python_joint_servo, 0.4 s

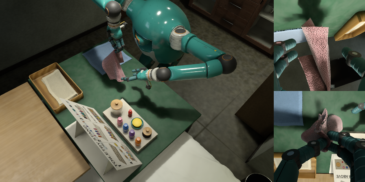R joints 152 40 -84 89 -55 93 169, 421 47 275, 0 0 -100, -6 100 0, 0, tips 0 5 141, 12 21 146, -12 20 146. L joints 122 111 -98 133 -37 32 13, 426 172 156, 24 -79 -57, 96 9 28, 80, tips 0 49 145, 12 -48 147, -12 -48 147. Torso joints 356. Base. Camera 942 719 1057, -43 -40 -81, -73 68 5
right.servo_j([2.655, 0.698, -1.463, 1.550, -0.961, 1.628, 2.941])
right.gripper.move(0.000)
right.move_thumb(0.000, 0.005, 0.141)
right.move_index(0.012, 0.021, 0.146)
right.move_middle(-0.012, 0.020, 0.146)
left.servo_j([2.123, 1.939, -1.716, 2.319, -0.646, 0.560, 0.221])
left.gripper.move(0.080)
left.move_thumb(0.000, 0.049, 0.145)
left.move_index(0.012, -0.048, 0.147)
left.move_middle(-0.012, -0.048, 0.147)
torso.move(0.356)
base.move(0.000, 0.000, 0.000)

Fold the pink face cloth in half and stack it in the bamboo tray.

right.move_thumb(0.000, 0.017, 0.133)
right.move_index(0.012, 0.008, 0.141)
right.move_middle(-0.012, 0.007, 0.142)
left.servo_j([2.089, 1.849, -1.725, 2.335, -0.728, 0.453, 0.293])
left.move_index(0.012, -0.047, 0.147)
